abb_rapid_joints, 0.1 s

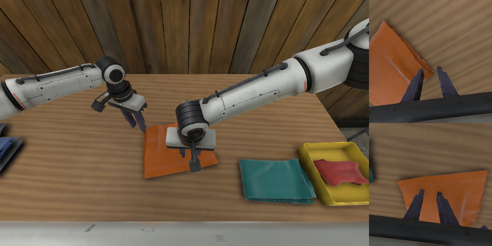R joints 93 11 -118 108 76 -66 105, 378 -19 832, 14 -1 -99, 7 100 0, 34. L joints 72 37 -88 84 80 -79 24, 503 186 826, -2 -6 -100, 41 91 -6, 37. Torso joints 392. Base. Head 0 55. Camera 142 -1 1351, 58 0 -81, 0 -100 0
T_ROB_R: MoveAbsJ [93.1,10.9,-117.7,107.9,75.6,-65.5,105.2], vmax, fine, tool0;
T_ROB_R: g_MoveTo 34.4;
T_ROB_L: MoveAbsJ [72.4,36.5,-87.9,84.3,79.8,-78.7,24.0], vmax, fine, tool0;
T_ROB_L: g_MoveTo 37.0;
Set_torso [392.2];
Set_base [0.0,0.0,0.0];
Set_head [0.0,54.5];

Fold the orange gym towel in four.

T_ROB_R: MoveAbsJ [93.1,6.2,-117.4,107.6,76.1,-66.4,105.4], vmax, fine, tool0;
T_ROB_L: MoveAbsJ [72.3,36.4,-87.3,84.1,79.6,-79.0,31.2], vmax, fine, tool0;
Set_torso [393.1];
Set_base [-0.1,0.0,0.0];
Set_head [0.0,54.6];
